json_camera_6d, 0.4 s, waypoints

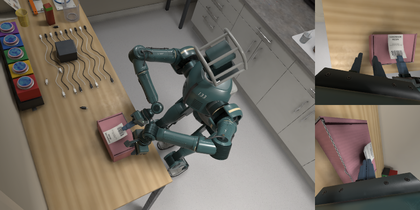R -176 126 1451, -84 53 11, -30 -29 -91, 0. L -121 216 1324, -44 48 76, -22 -88 43, 30. Base. Camera 1415, 17 -53 -83
{"right": {"position": [-0.176, 0.126, 1.451], "rotation": [0.449, 0.798, -0.401, -0.302, -0.287, -0.909], "gripper": 0.000}, "left": {"position": [-0.121, 0.216, 1.324], "rotation": [-0.874, -0.022, -0.486, -0.215, -0.879, 0.426], "gripper": 0.030}, "base": [0.000, 0.000, 0.000]}

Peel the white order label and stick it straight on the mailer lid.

{"right": {"position": [-0.173, 0.131, 1.464], "rotation": [0.449, 0.798, -0.401, -0.303, -0.286, -0.909], "gripper": 0.000}, "left": {"position": [-0.121, 0.216, 1.324], "rotation": [-0.874, -0.022, -0.486, -0.215, -0.878, 0.427], "gripper": 0.030}, "base": [0.000, 0.000, 0.000]}
